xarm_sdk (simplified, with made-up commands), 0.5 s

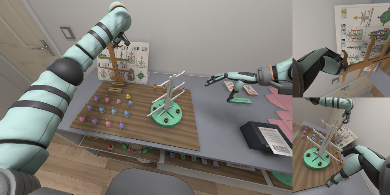R 472 -223 231, -6 32 -94, 64 74 21, 81, tips 13 -10 103, 20 89 104, 6 90 105. L 704 304 308, 2 71 -71, -100 8 5, 1, tips 13 -33 105, 21 -46 106, 6 -47 105. Base. Head 10 41. Camera 143 13 518, 66 13 -74, 16 -99 -2
right.set_servo_cartesian([471.9, -223.5, 231.4, 167.5, -14.7, 142.6])
right.set_gripper_position(850)
right.move_thumb(12.7, -10.5, 103.3)
right.move_index(19.8, 89.0, 104.3)
right.move_middle(5.6, 89.6, 105.3)
left.set_servo_cartesian([703.7, 303.9, 308.3, 175.7, 44.8, -97.5])
left.set_gripper_position(9)
left.move_thumb(12.9, -33.0, 104.5)
left.move_index(20.7, -46.1, 105.5)
left.move_middle(5.9, -46.8, 104.8)
base.move(0.0, 0.0, 0.0)
head.move(9.6, 40.6)

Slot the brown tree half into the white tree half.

right.set_servo_cartesian([471.5, -223.6, 231.5, 167.5, -14.7, 142.5])
right.move_thumb(12.6, -10.3, 103.3)
right.move_middle(5.0, 89.6, 105.3)
left.set_servo_cartesian([659.7, 229.8, 390.5, 176.0, 44.1, -108.4])
left.set_gripper_position(0)
left.move_thumb(14.6, -49.6, 97.7)
left.move_index(18.2, -37.4, 102.4)
left.move_middle(5.0, -39.7, 101.2)
base.move(0.1, -0.1, 0.0)
